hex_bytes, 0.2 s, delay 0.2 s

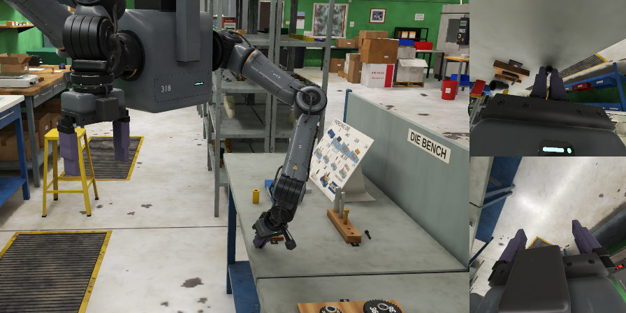R -233 250 773, 0 100 0, -61 0 -79, 94. L 99 707 1364, -29 81 51, -88 -1 -48, 12. Base. Camera 730, 1 29 96, 100 -3 0

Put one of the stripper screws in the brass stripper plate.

80080080080080080000071D7497DA76D8EF71CFFF800800800
